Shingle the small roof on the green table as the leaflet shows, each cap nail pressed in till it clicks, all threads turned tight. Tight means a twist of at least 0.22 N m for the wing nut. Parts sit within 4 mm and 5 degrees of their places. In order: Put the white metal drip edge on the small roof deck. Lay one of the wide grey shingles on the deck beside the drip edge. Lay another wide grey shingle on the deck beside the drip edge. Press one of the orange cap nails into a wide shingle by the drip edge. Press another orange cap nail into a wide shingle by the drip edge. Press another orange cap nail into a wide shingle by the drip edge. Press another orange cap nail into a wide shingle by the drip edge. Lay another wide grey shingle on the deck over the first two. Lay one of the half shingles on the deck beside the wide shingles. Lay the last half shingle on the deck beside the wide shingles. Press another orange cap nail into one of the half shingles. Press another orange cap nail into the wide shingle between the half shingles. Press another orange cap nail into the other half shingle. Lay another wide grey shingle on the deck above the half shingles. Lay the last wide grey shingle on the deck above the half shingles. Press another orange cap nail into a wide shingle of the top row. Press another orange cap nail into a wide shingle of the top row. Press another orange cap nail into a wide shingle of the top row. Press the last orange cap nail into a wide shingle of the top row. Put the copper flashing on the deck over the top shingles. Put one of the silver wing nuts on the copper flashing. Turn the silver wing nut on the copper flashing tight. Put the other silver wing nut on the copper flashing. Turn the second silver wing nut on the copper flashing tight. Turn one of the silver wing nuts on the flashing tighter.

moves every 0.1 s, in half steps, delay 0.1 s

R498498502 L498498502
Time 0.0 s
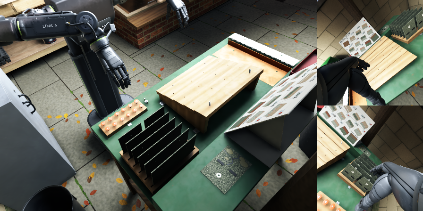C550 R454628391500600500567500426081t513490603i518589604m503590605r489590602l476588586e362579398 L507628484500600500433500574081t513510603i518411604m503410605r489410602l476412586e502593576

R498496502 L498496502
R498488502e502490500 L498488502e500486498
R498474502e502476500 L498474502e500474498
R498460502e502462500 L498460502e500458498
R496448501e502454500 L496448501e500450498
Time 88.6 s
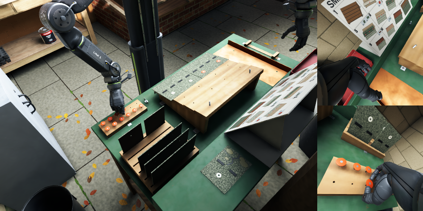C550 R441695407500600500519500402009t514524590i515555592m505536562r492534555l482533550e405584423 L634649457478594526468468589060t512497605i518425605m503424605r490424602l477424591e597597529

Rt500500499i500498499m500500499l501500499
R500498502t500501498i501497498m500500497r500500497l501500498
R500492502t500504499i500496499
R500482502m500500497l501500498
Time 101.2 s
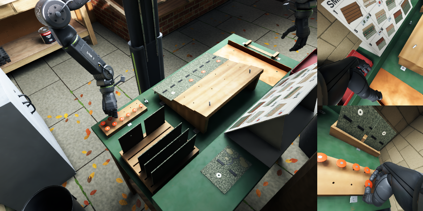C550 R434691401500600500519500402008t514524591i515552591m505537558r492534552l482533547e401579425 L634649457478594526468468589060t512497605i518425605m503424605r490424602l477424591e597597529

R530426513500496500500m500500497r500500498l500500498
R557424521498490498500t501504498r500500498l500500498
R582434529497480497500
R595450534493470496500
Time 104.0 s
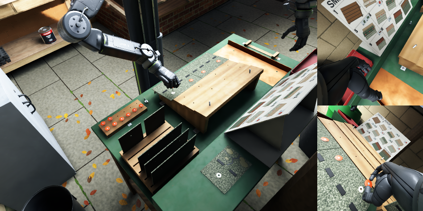C550 R501676423520598493583479448008t515524590i515553592m505538555r491535549l482534544e417591418 L634649457478594526468468589060t512497605i518425605m503424605r490424602l477424591e597597529

R498512500
R500512500
R500510500
R502510500
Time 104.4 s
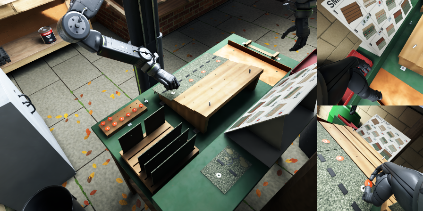C550 R501679422523597496582479448008t515524590i515553592m505538555r491535549l482534544e417592418 L634649457478594526468468589060t512497605i518425605m503424605r490424602l477424591e597597529

R500508500
R500508500
R500506500
hold
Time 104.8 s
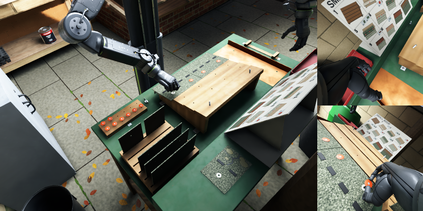C550 R501680422522597496582479448008t515524590i515553592m505538555r491535549l482534544e418593418 L634649457478594526468468589060t512497605i518425605m503424605r490424602l477424591e597597529

hold
hold
R502508500495502503500i500495498r500501500
R504518501490502508500m500499502r500500501l500500501
R504528499487504513500r500500502l500500502
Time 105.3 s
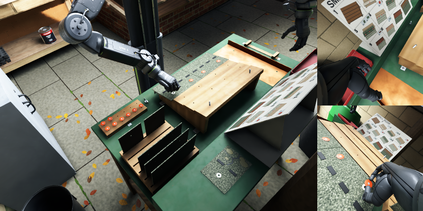C550 R501680422522597494582479447008t515524590i515553592m505537555r491535549l482534544e419594418 L634649457478594526468468589060t512497605i518425605m503424605r490424602l477424591e597597529

R502532498486504515500t500503499m500499503
R502532498489504514500m500500502e534522495
R502532498r500500501l501499501
R503528497497502505500
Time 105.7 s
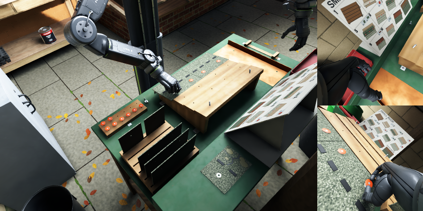C550 R502684421515598487583481447008t515524590i515553591m505536558r491535551l482534546e423597418 L634649457478594526468468589060t512497605i518425605m503424605r490424602l477424591e597597529

R500522498i501494499m500500501
Rr500500501l500500501
hold
hold
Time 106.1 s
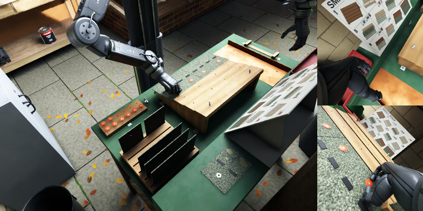C550 R502685421514598486583481447008t515524589i515554590m505537559r491535552l482533547e424598418 L634649457478594526468468589060t512497605i518425605m503424605r490424602l477424591e597597529

hold
R500508500t500502500i500497500
R498502502t500501500i500499500
R498500502t500499500i500501500
R498498502t500498500i500502500
